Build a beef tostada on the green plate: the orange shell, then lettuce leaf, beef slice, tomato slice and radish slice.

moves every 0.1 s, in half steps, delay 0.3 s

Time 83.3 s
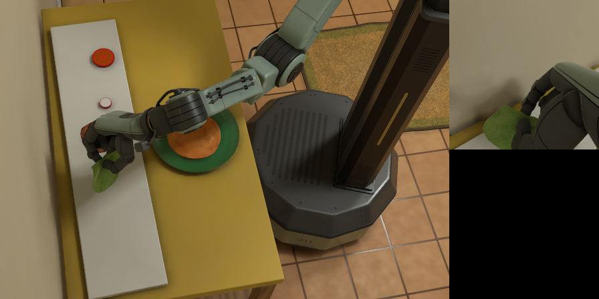C561 R457827419470588462423501564000t523544628i527562631m508554576r486552567e553813483

R580500524
R591500529502500499500t500506497
R597500530
R597500530503500498500
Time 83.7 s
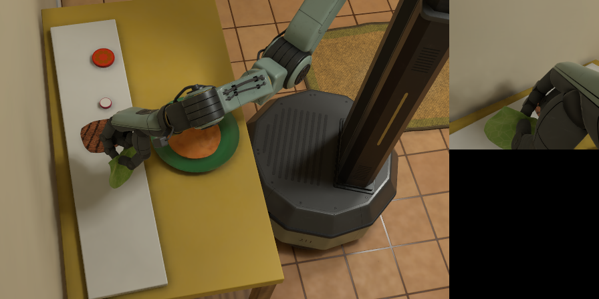C561 R467827423469587462423501564000t523544628i526562631m508554576r486552567e560819486

R597500530
R597500530502500496500
R598502529502498496500i501494496
R597502530
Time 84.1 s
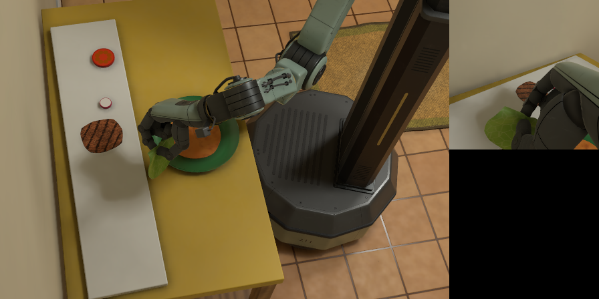C561 R488827429470588463423500564000t523544628i526562631m508554576r486552567e571828492

R589504530503500498500
R578508531
R550520533
R518534536
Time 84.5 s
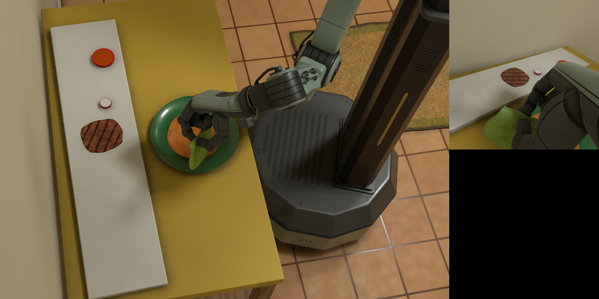C561 R509827436471588463423501563000t523544628i526562631m508554576r486552567e582834499

R489544537
R472546534502500499500
R463548531
R460546530
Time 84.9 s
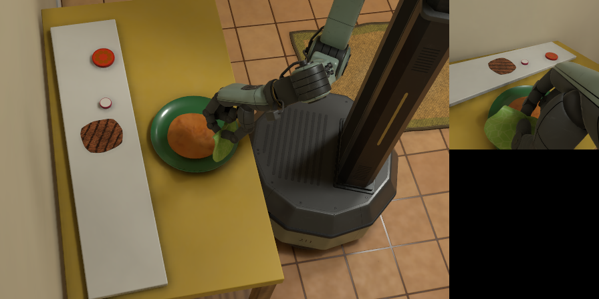C561 R521832444471589464423500563000t523544628i526562631m508554576r486552567e589839507

R461546532
R463546531500500500500
R463542531
R465538530
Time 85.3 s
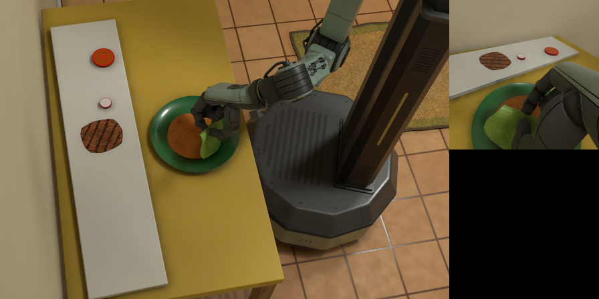C561 R513842451472589465423500563000t523544628i526562631m508554576r486552567e590841516

R472528522
R480518517
R490508510
hold
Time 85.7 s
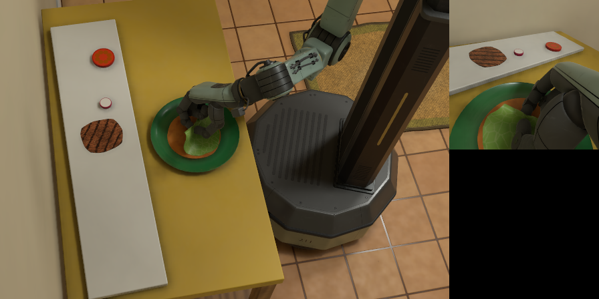C561 R505852457472589465422501563000t523544628i526562631m508554576r486552567e591842523

hold
hold
Rt500506498
R498500501t499502499i499500498m500499503r501499502
R497500502t499494500i498511499m500498509r501497508
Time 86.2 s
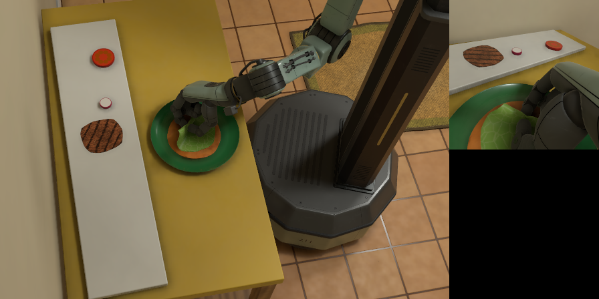C561 R502854460472589465423500563000t523544628i526562631m508554576r486552567e592843524

R497498502t499488502i497518500m500500509r500499508
R497496502t500487503i498517501m500499507r500497509
R497496502t500492501m500500506r500499506
R497496502t500498499i499503500
R498494504
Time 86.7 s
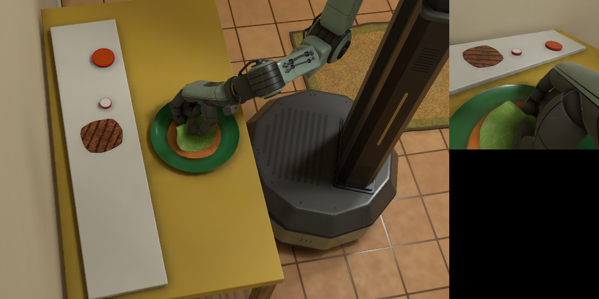C561 R502854460472589465423500563004t522539628i524572630m508553583r487550574e592843524

Rt500500499
R498498501
hold
hold
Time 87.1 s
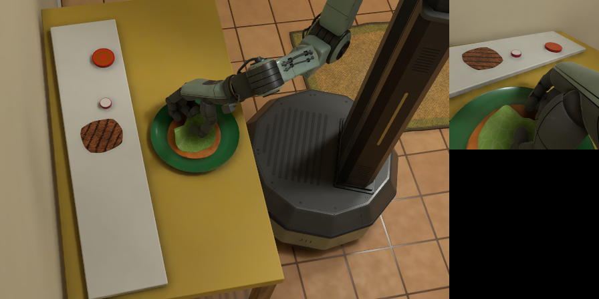C561 R501853461472589465423500563016t522532629i523581631m508553589r487549580e591843524

R500490500t500498500i500501500
R500478500t500495500i499505500
R494466499t500492501i499507500
R483458500t500494500
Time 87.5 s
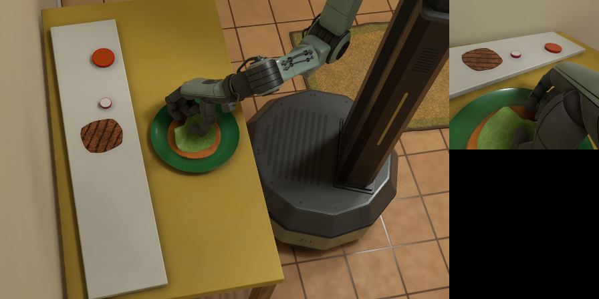C561 R501853461472589465423500563016t522532629i523581631m508553589r487549580e591843524

R458456500500502500500
R434460500498502501500
R416472498498502501500
R407484499498504501500
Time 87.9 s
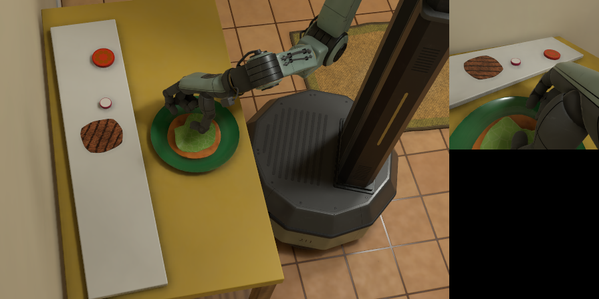C561 R499846461472589465423500563026t522525629i522588631m508553589r487549580e588842521

R404494499
R404500499500504503500
R405504500498504504500
R410506500
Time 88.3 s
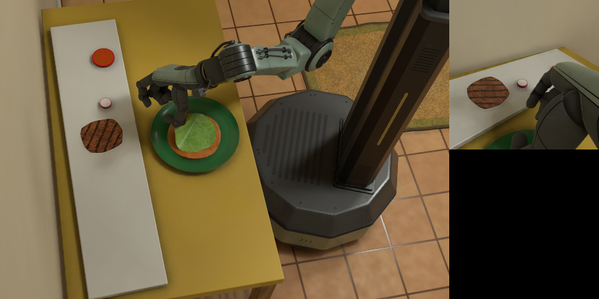C561 R482839460471589465424501565028t522524629i522589631m508553589r487549580e576838513

R422510501498502501500
R438514499
R460516499500502503500
R476516500
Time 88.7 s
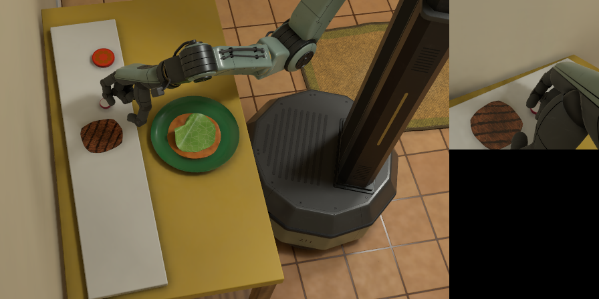C561 R461840460470588464425501566028t522524629i522589631m508553589r487549580e564832509

R490510500
hold
hold
hold
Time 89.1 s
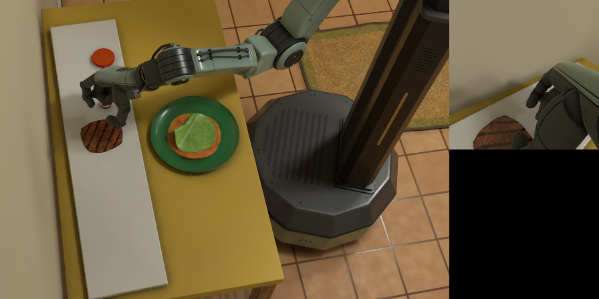C561 R450843460469588465426501567028t522524629i522589631m508553589r487549580e558829508

R497508495
R490518490
R485528486
R482534485
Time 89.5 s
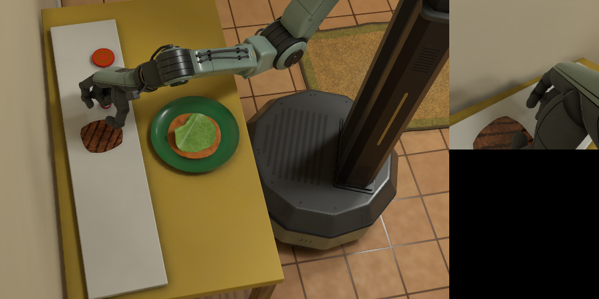C561 R450844460468588465426500567028t522524629i522589631m508553589r487549580e559829508

R488534489
R493528493
R498520497
R499514498t500502500i500498499
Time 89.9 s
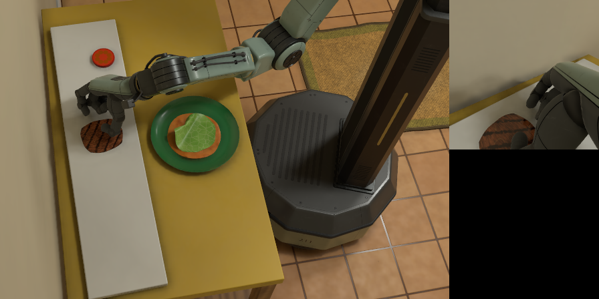C561 R447849457468588465426500567028t522524629i522589631m508553589r487549580e557828507

R500508500t500505500i501495500
R500506500
R501506502t500504500i501495500
Rt500503500i501495500
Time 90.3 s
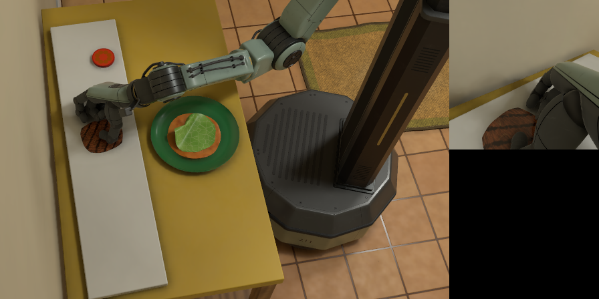C561 R446854456468588465426500567027t522524629i522588631m508553589r487549580e557828507

Ri500495500
Rt499503500i500495500
Rt499504500i500495500
Ri501495500
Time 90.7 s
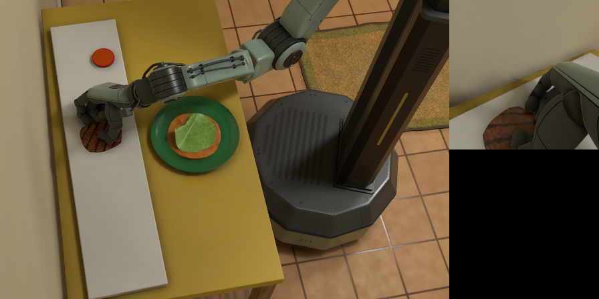C561 R446854456468588464426500567020t523528628i523582631m508553589r487549580e558828507

R500506503t499504500i501495500
Rt499504500i501495500
Rt499504501i500495500
Rt499504501i500495500
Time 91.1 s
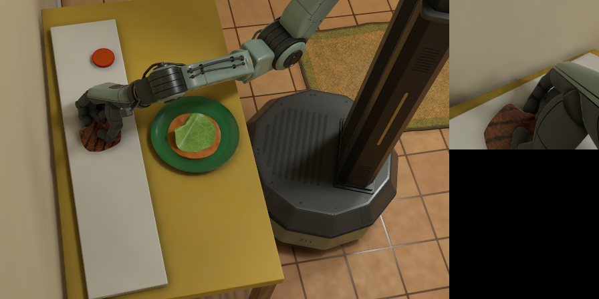C561 R446854456468588464426501567014t523531628i523576631m508553589r487549580e558828507

R500504503t499500500i500499499
Rt499504499i501496498m500500499r500500499
Rt499507498i501494497m500500496r500500496
R501502502t500510497i502492497
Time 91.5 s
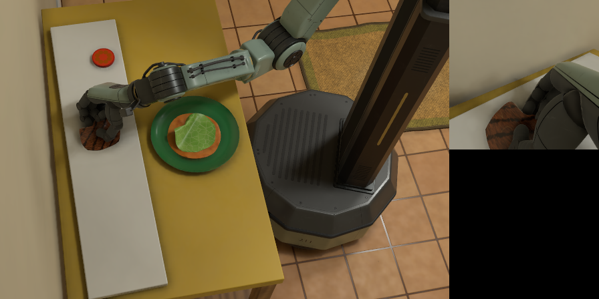C561 R446854456468588464426500567007t523535629i524569631m508553589r487549580e558828507

Ri501493497m500500496r500500496
Rt500506498i501495498m500500496r500500497
R498494501t500506499i500495499m500500496r500500497
R500486500t500506498m500500496r500500497
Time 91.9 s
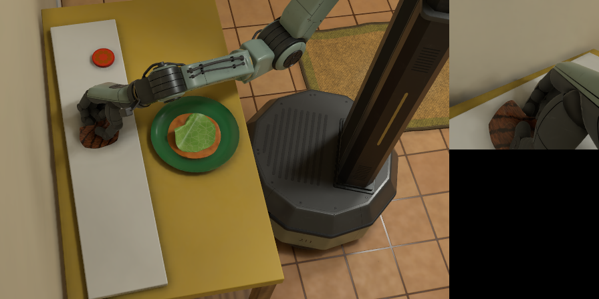C561 R446854456468588464426500567000t523541627i525564628m508553586r487549577e558828507

R502474499t500507498i501494498m500500496r500501497
R503462498t500508497i501493497r500501497
R505446497m500500497r500501497
R507434493i502492497m500501497r500501497
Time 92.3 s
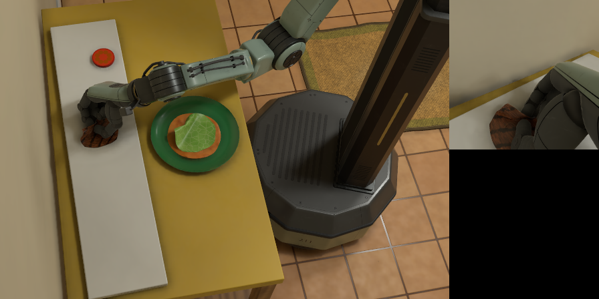C561 R446853456468588465426500567000t523542628i525563629m508553581r487549572e557828506

R509434491
R510442490t501509496r500501498
R507454493i500492496r500501499
R507470495
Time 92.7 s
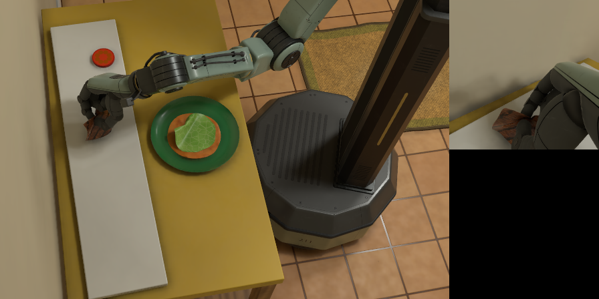C561 R447842455468588464426500567000t523542628i525563630m508553577r487550569e556826505

R503486498
hold
hold
hold
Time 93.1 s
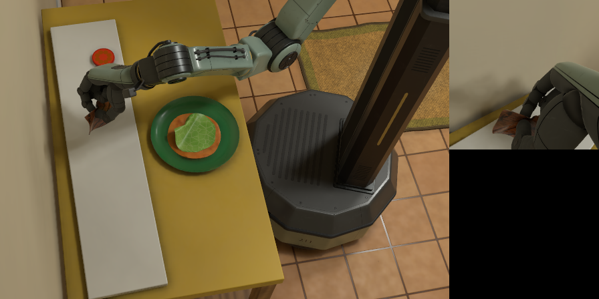C561 R449832454468588465426500567000t522542628i526562630m508554576r487551567e554824502

hold
hold
hold
hold
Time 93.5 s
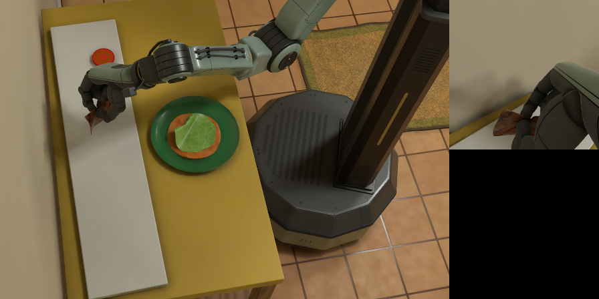C561 R449831454468588465426500567000t522542628i525562630m508554576r487551567e553824502

hold
R513500498t501509496
R531500495t501508497i501493497
R550498492
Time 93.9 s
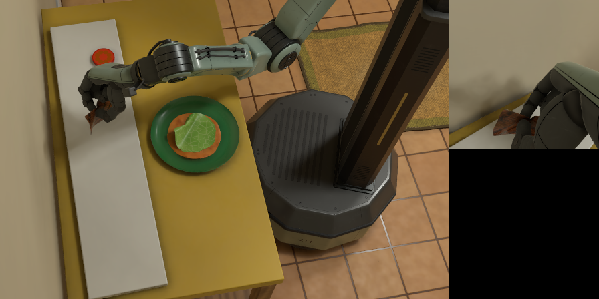C561 R449831454468588465426500567000t522542628i525562630m508554576r487551567e553824502

R568498489
R583498486
R593500486500498497500
R598498483t501508497
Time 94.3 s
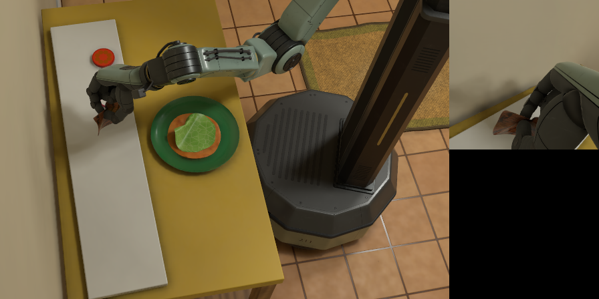C561 R456831453468588464426500567000t522542629i525562630m508554576r487551567e557826502

R598498483502496499500i501494497
R598498483
R601498483502498496500
R601500483502498496500
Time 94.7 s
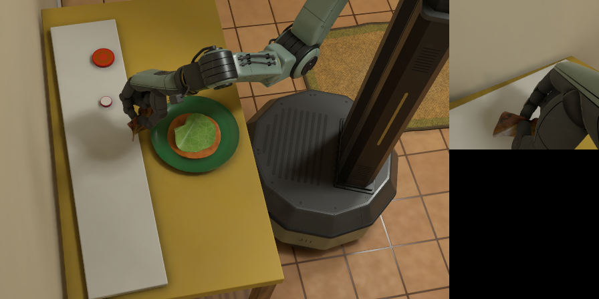C561 R475831450469588464425501567000t522542629i525562631m508554576r487551567e568831503

R598500483
R595498482500496497500
R590500486502496496500
R575506492
